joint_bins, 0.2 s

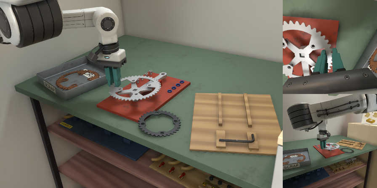R joints -95 77 101 114 -74 -85 -50, 629 221 65, 0 -1 -100, -49 87 0, 17. Torso joints 524. Base. Camera 131 -680 575, 49 72 -48, 80 -60 -9

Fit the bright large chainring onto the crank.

128 127 129 127 129 129 128 0 128 128 128 128
